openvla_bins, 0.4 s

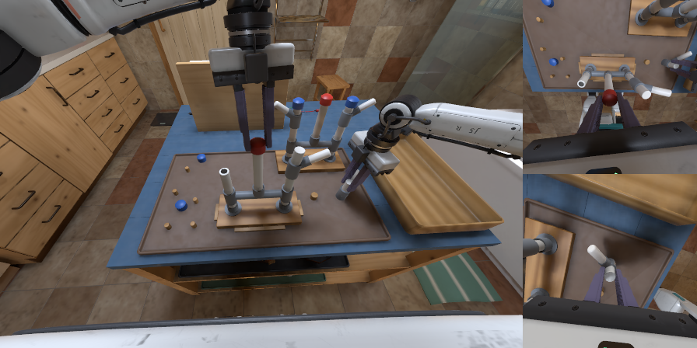R 289 33 576, -5 65 76, 23 75 -63, 25. L -8 -67 371, 6 78 62, 97 -18 14, 34. Base. Head -2 50. Camera 545, 0 -64 -77

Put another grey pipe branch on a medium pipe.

128 128 128 128 128 128 0 128 134 136 128 128 128 49 128 128 128 128 128
